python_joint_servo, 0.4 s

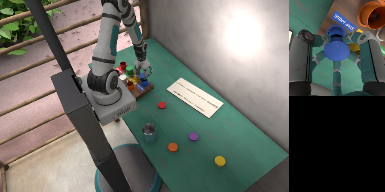R joints -36 34 126 1 21 -45, 389 244 130, 0 0 -100, 16 99 0, 49, tips 0 -33 146, 31 -10 146, 19 26 145, -19 26 146, -31 -10 146. Torso joints 890. Base. Camera -66 -694 1123, 28 59 -76, 86 -51 -9
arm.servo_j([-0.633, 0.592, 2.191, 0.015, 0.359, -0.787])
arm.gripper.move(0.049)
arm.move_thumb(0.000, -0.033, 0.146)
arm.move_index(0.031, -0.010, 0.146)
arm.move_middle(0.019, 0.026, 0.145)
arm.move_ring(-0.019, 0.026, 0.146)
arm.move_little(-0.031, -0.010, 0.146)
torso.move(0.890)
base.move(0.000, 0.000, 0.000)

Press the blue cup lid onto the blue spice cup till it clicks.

arm.servo_j([-0.632, 0.614, 2.185, 0.015, 0.343, -0.788])
arm.gripper.move(0.034)
arm.move_thumb(0.000, -0.018, 0.139)
arm.move_index(0.008, -0.003, 0.136)
arm.move_middle(0.007, 0.009, 0.136)
arm.move_ring(-0.005, 0.007, 0.135)
arm.move_little(-0.010, -0.005, 0.136)
